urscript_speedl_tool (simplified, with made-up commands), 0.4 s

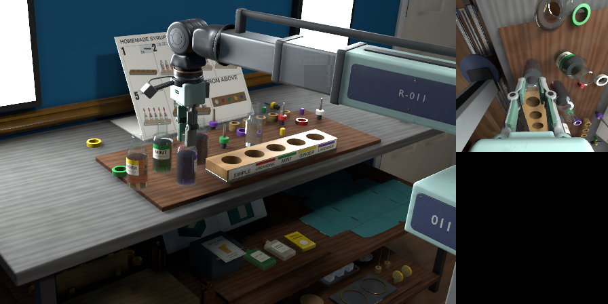R -70 460 1161, 0 100 0, -53 0 85, 24. Base. Camera 588, 2 39 92, 100 -5 0

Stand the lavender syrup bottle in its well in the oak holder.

speedl(in_tool([-0.050, 0.003, -0.087, 0.00, 0.00, 0.00]), a=5)
rq_move(255)
set_base([0.000, 0.000, 0.000])
